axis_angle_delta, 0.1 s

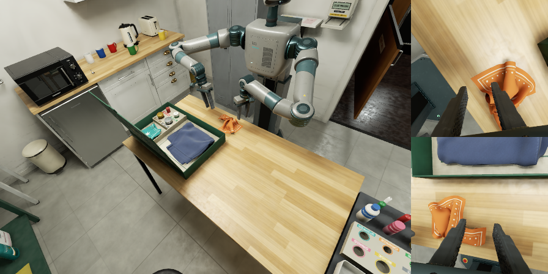R 495 -155 139, 4 31 -95, -14 -94 -31, 49. L 423 61 102, 4 -6 -100, 92 -40 6, 43. Base. Camera 1238 583 978, -45 -50 -74, -66 74 -11

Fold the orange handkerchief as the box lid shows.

right position: 0.5 -0.3 -0.5; rotation: 0.02 -0.04 -1.00 1.0; gripper: 4.5
left position: -0.7 -0.8 -1.1; rotation: 0.19 0.16 0.97 10.3; gripper: 4.0
base: 0.0 0.0 0.0
